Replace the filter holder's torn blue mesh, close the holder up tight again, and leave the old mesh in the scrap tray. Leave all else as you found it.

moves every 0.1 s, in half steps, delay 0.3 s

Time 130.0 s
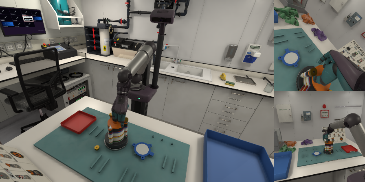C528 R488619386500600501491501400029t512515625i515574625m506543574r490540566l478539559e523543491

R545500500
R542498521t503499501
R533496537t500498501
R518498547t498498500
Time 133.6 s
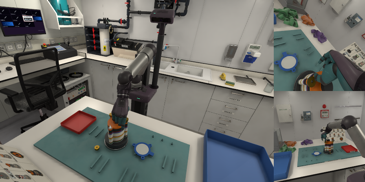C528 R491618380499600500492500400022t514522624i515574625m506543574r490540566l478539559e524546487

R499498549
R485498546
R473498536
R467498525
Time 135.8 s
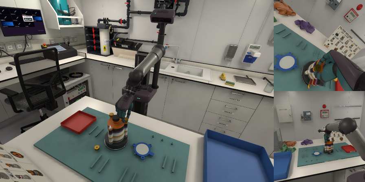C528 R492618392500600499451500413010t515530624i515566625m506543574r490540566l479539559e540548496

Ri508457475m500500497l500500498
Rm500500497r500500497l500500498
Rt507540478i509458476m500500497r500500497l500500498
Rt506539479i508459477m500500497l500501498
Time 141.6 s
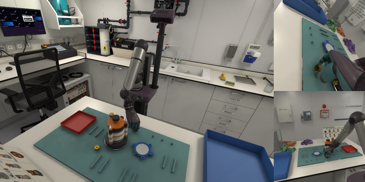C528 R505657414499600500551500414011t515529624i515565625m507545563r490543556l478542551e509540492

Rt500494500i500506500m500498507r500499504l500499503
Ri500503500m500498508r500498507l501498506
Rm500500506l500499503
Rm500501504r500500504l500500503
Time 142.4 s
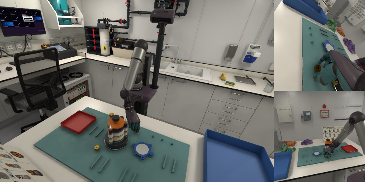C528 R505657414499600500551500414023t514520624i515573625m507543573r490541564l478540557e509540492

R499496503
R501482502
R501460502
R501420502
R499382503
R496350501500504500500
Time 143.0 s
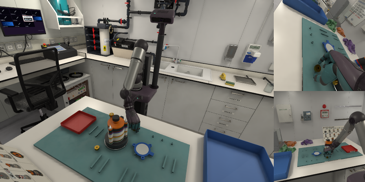C528 R505656414499600500551500414023t514520624i515573625m507543574r490541566l479540559e509540492

R490334502500512500500
R472340493500536500500
R450358487500564500500e510480577
R433392480500590500500
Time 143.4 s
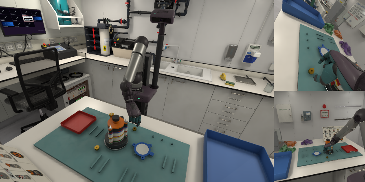C528 R505640414500600500550500414023t514520624i515573625m507543574r490541566l479540559e509535503

R425422477500604500500
R420450475500612500500
R417468472498614501500i500501500e577518471
R417480472498616501500e604536442
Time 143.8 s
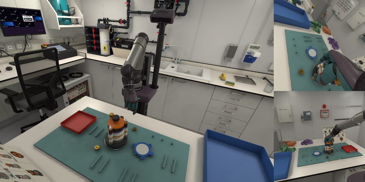C528 R499617412499600500524501403023t514520624i515573625m507543574r490541566l479540559e511531517

R417486472499616503500
R417490472499616503500
R422498474499610503500t501499500
R439514480499584503500
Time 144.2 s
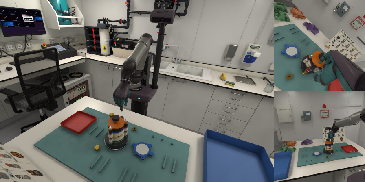C528 R486610408501600501461501408024t514520624i515574625m507543574r490541566l479540559e521533514

R460530490501554502500
R480528497501528502500
hold
hold
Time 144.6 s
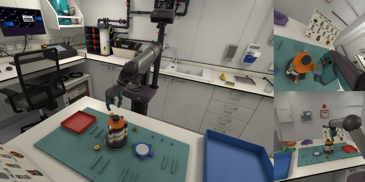C528 R473609403500600500416501446024t515520624i515574625m507543574r490541566l479540559e537545497

hold
hold
hold
hold
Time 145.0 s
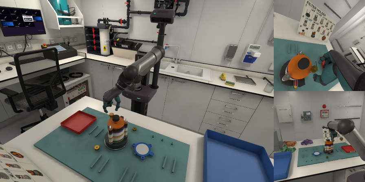C528 R471613402500600501410500457025t515519624i515574625m507543574r490541566l479540559e539549492

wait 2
R496510501
R494524500497500499500
R493534498
R489534500
R477524502
R462514508
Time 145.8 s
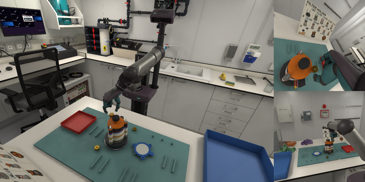C528 R470615402500600501410500457025t515519624i515574625m507543574r490541566l479540559e539550491

R455504504
R454498498
R458498486t500506500
R465498475t500511500
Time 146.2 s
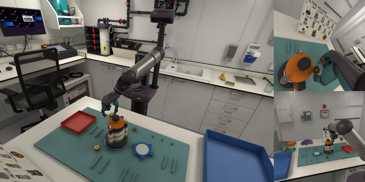C528 R468620402500600500410500457026t515518624i515574625m507543574r490541566l479540559e538551489

R476498464t502515500
R492498456t506517500
R517498459t508511500
R538500471t506504500
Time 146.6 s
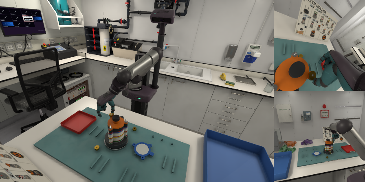C528 R461620401500600500410500457035t509508624i515574625m507543574r490541566l479540559e535551486

R546496491t502498500
R546496508t499495500
R537498525t498495500e529496525
R529498536e526490531
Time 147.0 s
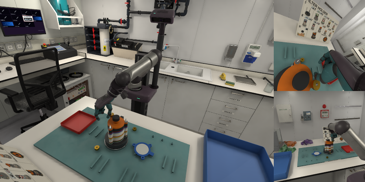C528 R462620393500600500410500457019t516525624i515574625m507543574r490541566l479540559e534554482

R515498541t499498500e519486533
R499498543e509484531
R479500536e496486518
R462500525e484488504
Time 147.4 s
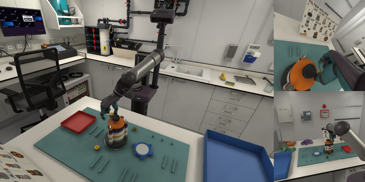C528 R469620396500600500410500457024t515520624i515574625m507543574r490541566l479540559e538553485

R455498511e478494491
R453498501t500502500e476500481
R456498486t500506500e478506474
R465498475t501510499e479512467
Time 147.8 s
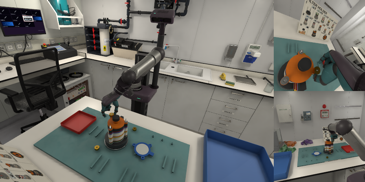C528 R468620401500600500410500457026t515517624i515574625m507543574r490541566l479540559e539551489

R480498463t504513499e485518465
R496498455t507513499e491522465
R519498459t508508500e502522476
R536500471e512518487
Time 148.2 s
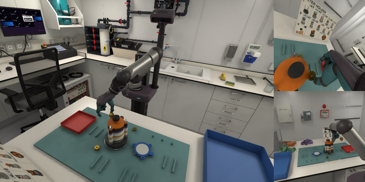C528 R461620401500600500410500457032t509512624i515574625m507543574r490541566l479540559e535551486

R544498492t500497501e523508504
R547498510t498495501e528500517
R540498526e527492526
R530498536t499497500e523488534
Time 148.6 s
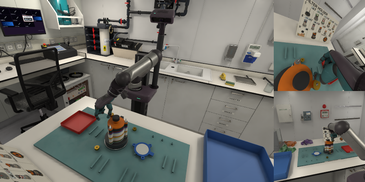C528 R462620393500600500410500457019t517525624i515574625m507543574r490541566l479540559e534554482

R514498542e515484535
R499498543e508482531
R477498536e496484518
R462498525e484490504
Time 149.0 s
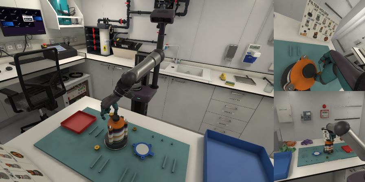C528 R469619396500600500410500457024t515520625i515574625m507543574r490541566l479540559e538553485

R455498511e478494491
R453500501e476500481
R456498486e477506472
R465500475t500510499e479512467
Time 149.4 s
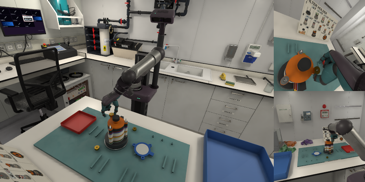C528 R468619401500600500410500457026t516518624i515574625m507543574r490541566l479540559e539551489

R479500461t503512499e485518465
R496498455t507512500e489522466
R519498459t508508500e503522475
R537500473e515518488
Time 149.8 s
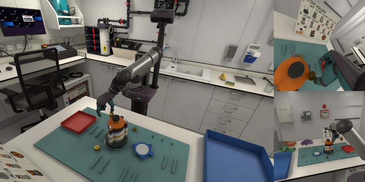C528 R461619401500600500410500457032t509512624i515574625m507543574r490541566l479540559e535551486

R545498494t501497500e523508504
R545498511t499495500e526500518
R539498524e525494527
R530498534e523488532
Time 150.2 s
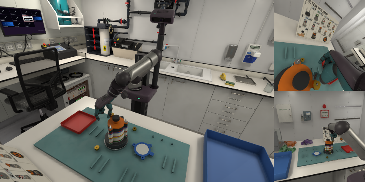C528 R462619393500600500410500457019t517525624i515574625m507543574r490541566l479540559e534554482

R515498541e516484532
R502498544e509482531
R496500534e504488522
Re502494510
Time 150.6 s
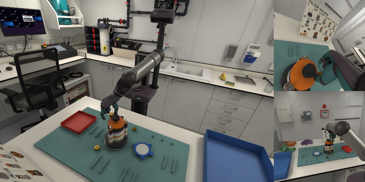C528 R469619396500600500410500457024t516520624i515574625m507543574r490541566l479540559e538553486

hold
hold
hold
hold
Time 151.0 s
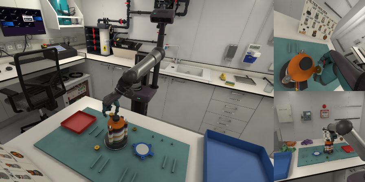C528 R470619401500600500410500457024t516520624i515574625m507543574r490541566l479540559e540551490

hold
R481496507
R465496509
R453496505
R452498499t499501500
R456498486500500500500
R465498475t500510500
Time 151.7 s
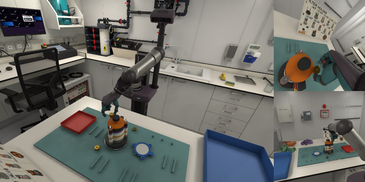C528 R468619402500600500410500457026t516518624i515574625m507543574r490541566l479540559e538550489

R484500468t503512500
R502498465t506512500
R521498475t507507500
R533498485t508504500
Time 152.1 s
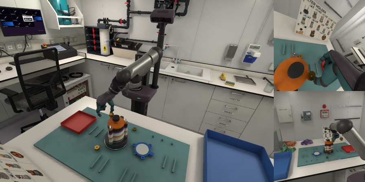C528 R461619401500600500410500457031t509513624i515574625m507543574r490541566l479540559e534551486

R537500503t506499501
R537500518t504495501
R529500532t502491501
R517500539t498487502
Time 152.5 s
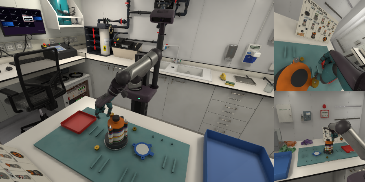C528 R462619395500600500410500457016t515528623i515574625m507543574r490541566l479540559e534553483

R498500539t494486502
R478500534t491488501
R463500520t490494500
R457500505t490499499
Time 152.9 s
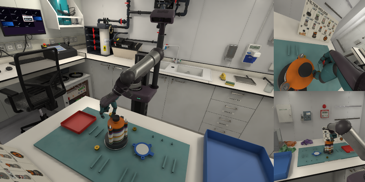C528 R468619398500600500410500457018t524526624i515574625m507543574r490541566l479540559e537551487

R460500489t493504499
R468498478t496508499
R482498470t500511500e491520469
R501498468t504512500e499520475
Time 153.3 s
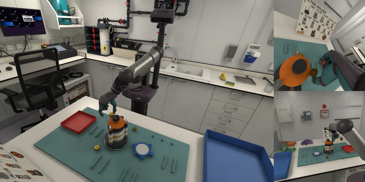C528 R464619402500600500410500457035t514509625i515574625m507543574r490541566l479540559e536550488

R520498473t508510500e509518484
R533498485t510506500e516510496
R541500502t510500501e523504510
R541500517t509495502e525496521
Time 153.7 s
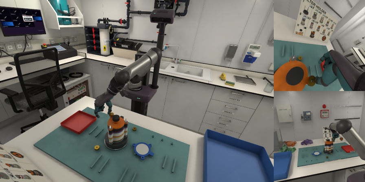C528 R460619398500600500410500457026t506518623i515574625m507543574r490541566l479540559e533552484

R533502530t506490503e523492528
R519502538t502484503
R498502539t497482503
R479502536t493484502
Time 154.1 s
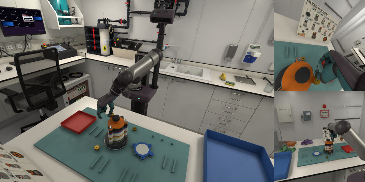C528 R465619396500600500410500457011t517533622i515574625m507543574r490541566l479540559e536553485

R463500520t491491500
R459498505t491497499
R462500489t493503499
R470498477t495508500
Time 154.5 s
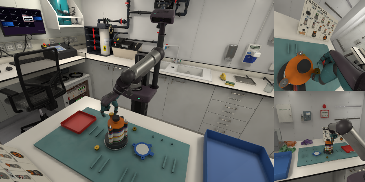C528 R467619401500600500410500457029t522515625i515574625m507543574r490541566l479540559e538551489

R484498470t499512500
R501498468t504514500
R518498474t509513500
R534500483t511509500
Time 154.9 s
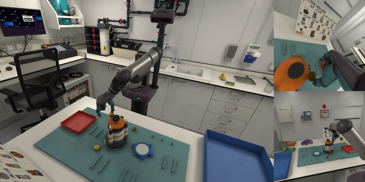C528 R461619400500600500410500457037t509507624i515574625m507543574r490541566l479540559e534551486

R542500499t511503501
R542500516t510497501
R533500530t506491502
R519502538t502486502
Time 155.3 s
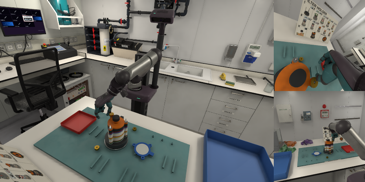C528 R461619396500600500410500457018t510526623i515574625m507543574r490541566l479540559e534553483

R500502539t496483503
R481502535t493484502
R465500522t491489501
R457500505t490497500
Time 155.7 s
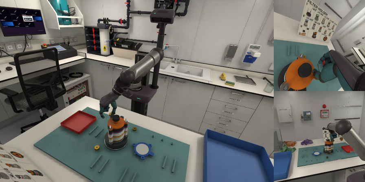C528 R467618398500600500410500457015t525529623i515574625m507543574r490541566l479540559e537551487

R460500489t490503500
R468498478t492509500
R482498470t496514500
R501498468t502516500
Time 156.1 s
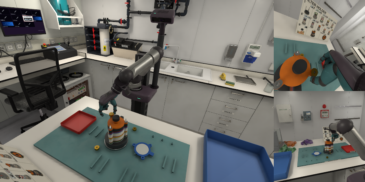C528 R464619401500600500410500457037t519507625i515574625m507543574r490541566l479540559e536550488

R520498473t507514499
R533500485t509508499
R539500502t508501500
R539500517t506497501
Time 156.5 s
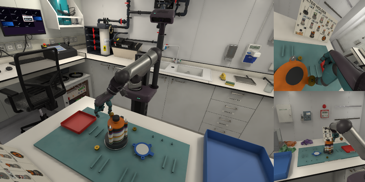C528 R460619398500600500410500457027t506517624i515574625m507543574r490541566l479540559e533551484

R531500531t503492502
R517502539t499488502e521490526
R496502540t494488502e510490520
R478500532t492492501e498492511
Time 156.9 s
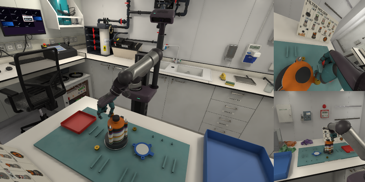C528 R465618396500600500410500457013t519531622i515574625m507543574r490541566l479540559e535552485

R464500518t492498500e487496499
R458498503t495502500
R463500488t498504500
R471498475t501506500
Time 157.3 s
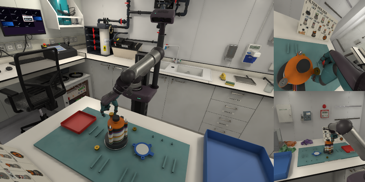C528 R467619401500600500410500457029t518515625i515574625m507543574r490541566l479540559e538550489

R485500465t503505500
R498500460t505505500
R518500463t506502500
R535498474t505500500
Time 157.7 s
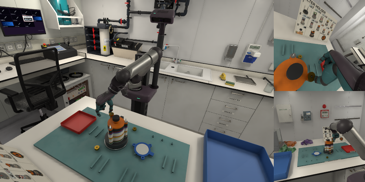C528 R460619400500600500410500457028t509516624i515574625m507543574r490541566l479540559e534551486

R546498491t503499500
R546498508t500498500
R540498526
R529498536
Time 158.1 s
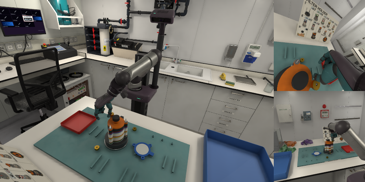C528 R462619394500600500410500457023t515521624i515574625m507543574r490541566l479540559e534554482

R514498544
R502498544
R496498534
hold
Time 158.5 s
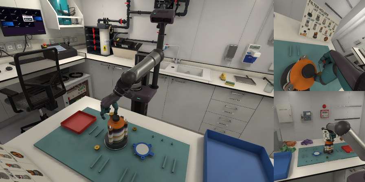C528 R469619396500600500410500457024t515520624i515574625m507543574r490541566l479540559e538553486

hold
hold
R499500503
hold
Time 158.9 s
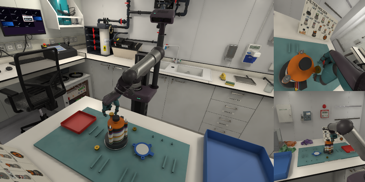C528 R470619401500600500410500457024t515520624i515574625m507543574r490541566l479540559e539550490

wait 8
R481498507
R465498509
R453498505
R454498498
R460498485t501504500
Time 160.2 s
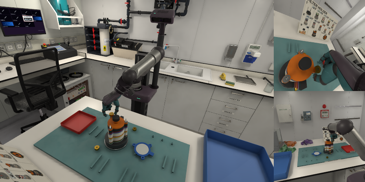C528 R469619401500600500410500457024t515520624i515574625m507543574r490541566l479540559e538550490

R470498473t503506500
R484498463t505505500
R498500460t505503500
R518498463t505500500
